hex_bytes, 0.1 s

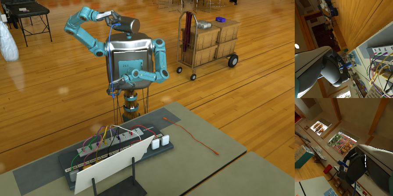R -169 450 1541, 70 67 -25, 62 -74 -24, 2, tips 19 33 107, 19 56 107, 6 45 62. L -229 887 1445, -16 43 -89, 98 0 -18, 1, tips 18 -34 106, 18 -56 108, 7 -44 64. Base. Camera 1244, 0 53 85, 100 0 0

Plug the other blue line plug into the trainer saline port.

800800800800800800FFF800800800800800800800800800800800800800800800FEE8008008008008008008007F37F98227E4800
